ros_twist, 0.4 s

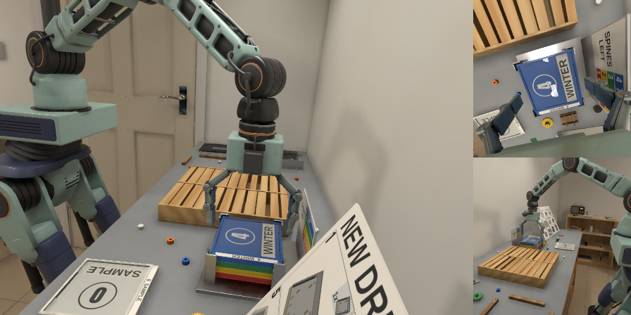R 605 -254 888, 1 0 -100, 100 1 1, 138. Base. Camera 628 -742 1178, -11 95 -29, 99 14 7

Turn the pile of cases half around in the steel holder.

twist: {linear: {x: 0.000, y: 0.000, z: -0.078}, angular: {x: -0.01, y: 0.02, z: 0.02}}
gripper: {position: 0.138}
cmd_vel: {linear: {x: 0.000, y: 0.000}, angular: {z: 0.000}}
